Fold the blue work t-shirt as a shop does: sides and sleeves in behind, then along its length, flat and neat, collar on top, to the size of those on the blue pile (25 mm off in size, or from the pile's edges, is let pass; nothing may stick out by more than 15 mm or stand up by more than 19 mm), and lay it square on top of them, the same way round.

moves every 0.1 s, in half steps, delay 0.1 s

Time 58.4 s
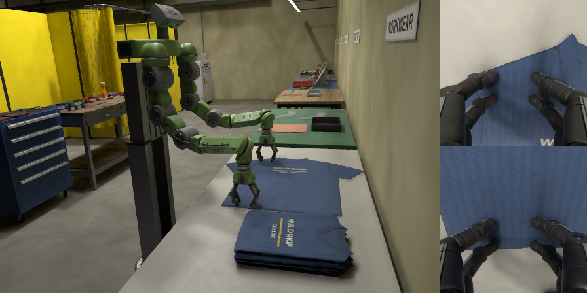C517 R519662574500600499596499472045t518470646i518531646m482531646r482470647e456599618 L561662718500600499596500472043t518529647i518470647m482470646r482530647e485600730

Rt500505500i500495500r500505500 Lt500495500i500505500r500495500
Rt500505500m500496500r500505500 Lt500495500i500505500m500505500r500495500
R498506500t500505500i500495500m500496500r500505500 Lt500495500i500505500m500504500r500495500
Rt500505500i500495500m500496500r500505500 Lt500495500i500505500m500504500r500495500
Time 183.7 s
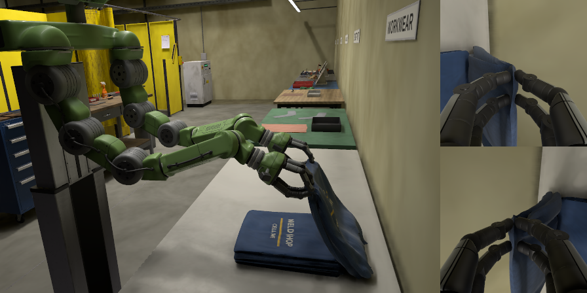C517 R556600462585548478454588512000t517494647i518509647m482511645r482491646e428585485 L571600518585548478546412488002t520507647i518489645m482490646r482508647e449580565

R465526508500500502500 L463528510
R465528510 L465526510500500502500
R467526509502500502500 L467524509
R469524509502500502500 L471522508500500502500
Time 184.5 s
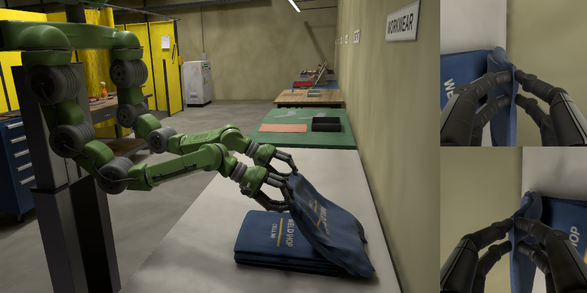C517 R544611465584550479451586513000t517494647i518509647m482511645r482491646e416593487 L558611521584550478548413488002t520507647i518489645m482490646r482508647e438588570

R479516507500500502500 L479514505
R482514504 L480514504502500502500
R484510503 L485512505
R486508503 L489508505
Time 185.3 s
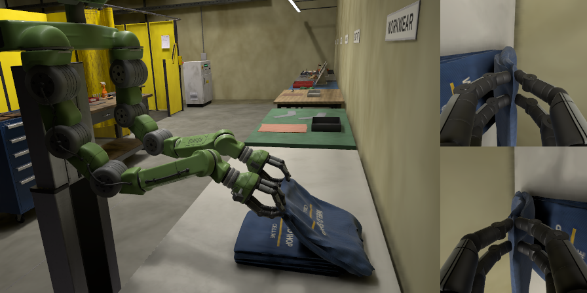C517 R538616467583551479451586513000t517494647i518509647m482511645r482491646e410596488 L553617522583551479550414487002t520507647i518489645m482490646r482508647e433590572

L498498500
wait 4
R498496500 L498496500
R502494500 L500494500
hold
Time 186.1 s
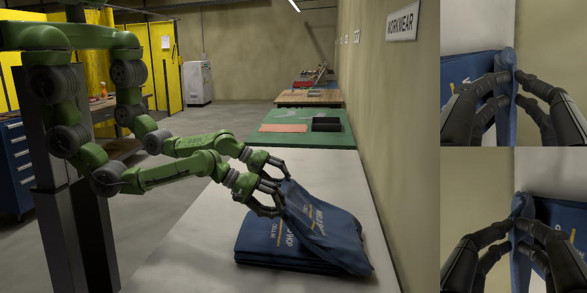C517 R538616467583551479451586513000t517494647i518509647m482511645r482491646e410596488 L553616522583551479550414487002t520507647i518489645m482490646r482508647e433590572

hold
hold
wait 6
R496500501 L496498501498502500500
L497500503
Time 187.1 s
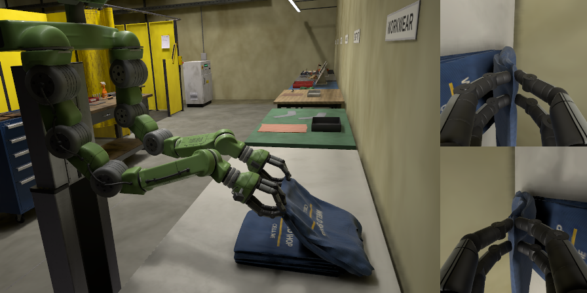C517 R539616467583551479451586513000t517494647i518509647m482511645r482491646e410595488 L553616522583551479550414487002t520507647i518489645m482490646r482508647e433590572

R492502502 L495502503
R490504502500502502500 L490504502
R488508503 L488506503
R488508503500500500500 L486508503
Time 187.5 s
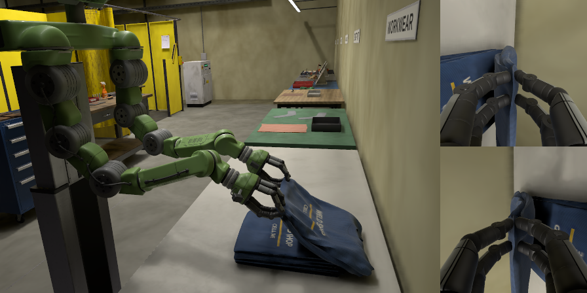C517 R538617467583552478450586513000t517494647i518509647m482511645r482491646e410596488 L553617523583551478550414487002t520507647i518489645m482490646r482508647e432590572

R484510503 L484510503
R482512504 L482512504
R481514506 L480516504500500502500
R481516506 L479518507
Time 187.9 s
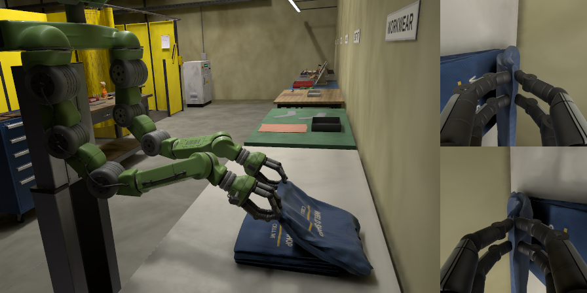C517 R535619467583552478450585513000t517494647i518509647m482511645r482491646e407597488 L550619523583551478550414487002t520507647i518489645m482490646r482508647e430592574

R479518505500500502500 L479516507
R477520505 L477518505
R475520506 L475520506
R473522508 L475522506500500502500
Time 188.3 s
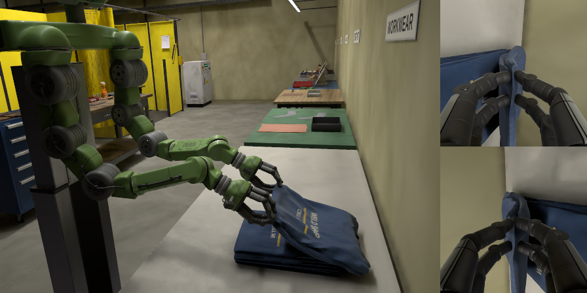C517 R531623468582553478449585513000t517494647i518509647m482511645r482491646e403598489 L546623524582552478551415487002t520507647i518489645m482490646r482508647e426593575

R473522508 L473522506
R473522508500500502500 L473522506
R473522506 L473524508502500502500
R473524506500500502500 L473524508
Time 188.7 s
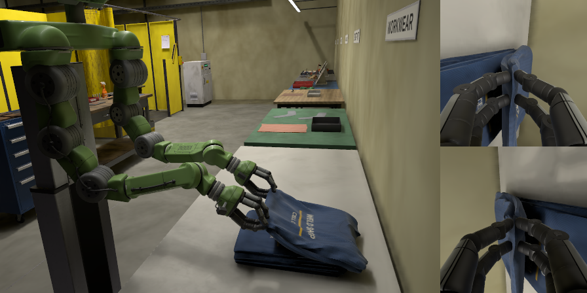C517 R526629470582553479448585513000t517494647i518509647m482511645r482491646e398600490 L540628526582553478552415487002t520507647i518489645m482490646r482508647e422595577

R473524506 L471524508500502502500
R473522508502500502500 L471524508
R471522508 L473522508500500502500
R473524506500500502500 L473522506
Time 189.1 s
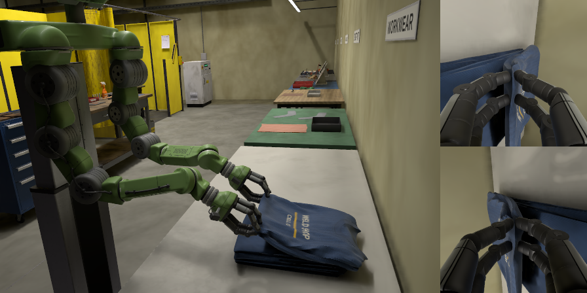C517 R521634471581555479447584514000t517494647i518509647m482511645r482491646e392601490 L535634527581555478553416486002t520507647i518489645m482490646r482508647e417596580

R473524506501500504500 L475522506500500502500
R475520506 L475522506
R475520506 L475520506500500502500
R477520507 L475520506
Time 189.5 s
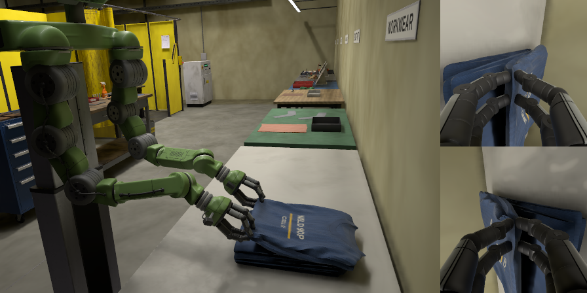C517 R515639473580556479446583514000t517494647i518509647m482511645r482491646e388602491 L530639528580556479554417486002t520507647i518489645m482490646r482508647e414597582

R477518507500500502500 L477518507500500502500
R479518505 L481516506
R480516504 L481516506
R483514506 L482514504
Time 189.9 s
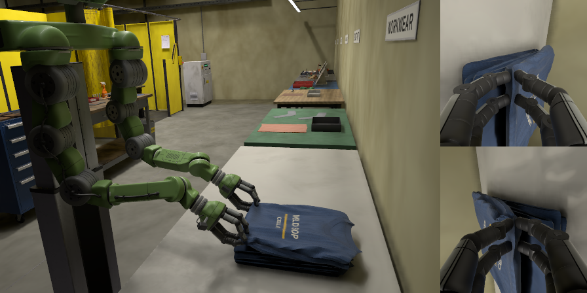C517 R511643474579557479445582514000t517494647i518509647m482511645r482491646e384603491 L525643530580557479555418486002t520507647i518489645m482490646r482508647e411597584

R485512505 L484512503
R486510503 L486510503502500502500
R488506503 L488508503
R490504502 L490506502
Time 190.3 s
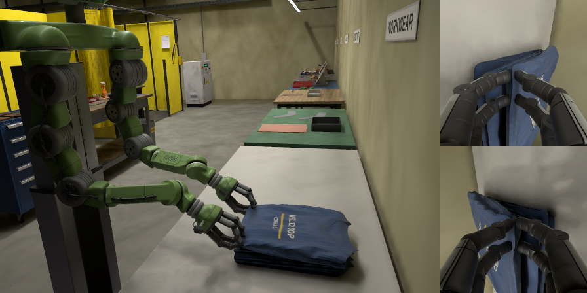C517 R508646475579557480445582514000t517494647i518509647m482511645r482491646e381603491 L522646530579557479556418486002t520507647i518489645m482490646r482508647e409598585

R492504502500500502500 L492504502
L494504501
L497504503
hold
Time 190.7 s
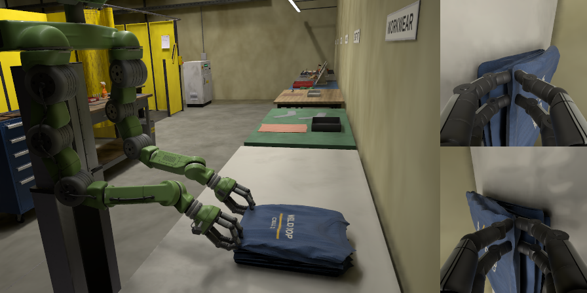C517 R507647475579558480444582514000t517494647i518509647m482511645r482491646e380603491 L521647530579557480556418486002t520507647i518489645m482490646r482508647e408598585

hold
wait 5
R500496500 L500496500
R502492500t501522487i500468481m500474485r500528483 L502494500t498479488i500527486m500528485r500471482
R504490499t501504495i500488492m500491495r500509494 L504492499t498496495i500510495m500510494r500490493
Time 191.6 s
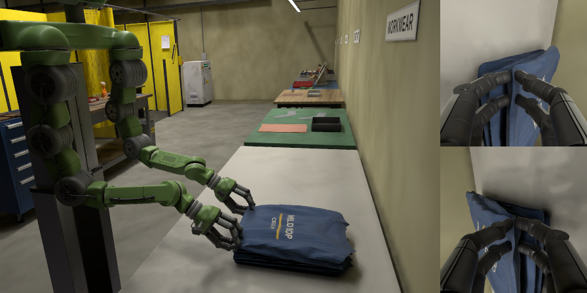C517 R507647475579558480444581514000t517494647i518509647m482511645r482491646e380603491 L521647531579558480556418485002t520507647i518489645m482490646r482508647e408598585

R504490499t501487499i500509499m500508501r500491500 L504490499t498512499i500493501m500492500r500510499
R504488499t501484499i500515499m500512501r500486500 L504488499t498515500i500488502m500487501r500515500
R504488499t501483501i500518501m500514502r500484501 L502488500t499515500i500485502m500486501r500516500
R502490500t500492500i500511501m500509501r500490501 L502490500t500508500i500490501m500490501
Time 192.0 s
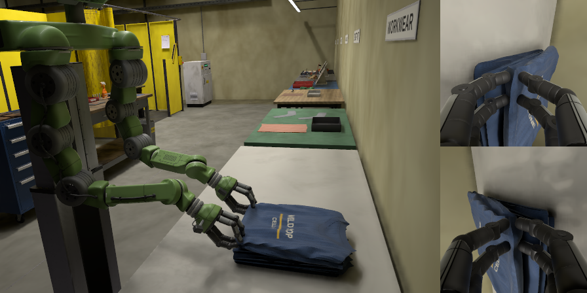C517 R508645474579558480444581514013t518484646i518513646m482516646r482486646e381603491 L522645530579558480556418485015t518516646i518485645m482484646r482514646e409598585

R502492500t500498500i500503500m500503500r500496500 L502492500t500502500i500496500m500495500r500504500
Rt500501500r500501500 L502494500i500501500r500500501
R500496500i500499500m500499500r500501500 Li500501500m500500501r500498500
R496498501 L496498501m500501500
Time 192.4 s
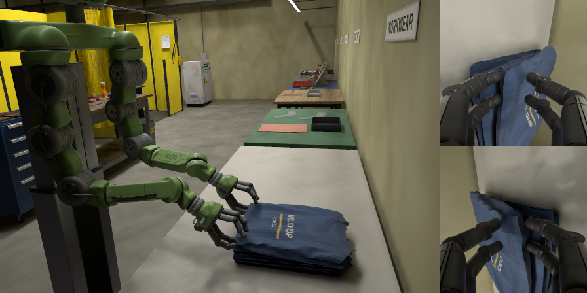C517 R508644474579558480444581515031t518477646i518524646m482524646r482476646e382603491 L523644530579558480556418485031t518524647i518476646m482475646r482524646e409598584

R495498503 L492498502m500502500r500499500
R489498505 L488498503
R483498506 L485498505
R479498505 L479498507
